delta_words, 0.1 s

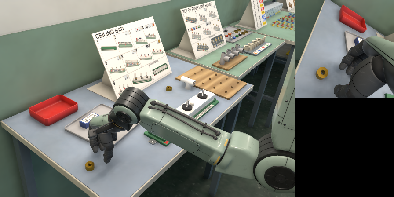R -95 583 659, 0 100 0, -54 0 84, 36, tips 19 28 149, 31 84 150, 8 84 150, -14 49 80. Base. Camera 624, 4 50 86, 100 -7 0

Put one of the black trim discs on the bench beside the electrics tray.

R right 0 open 17t500476502i495526502m499475473r500500500 B500500500
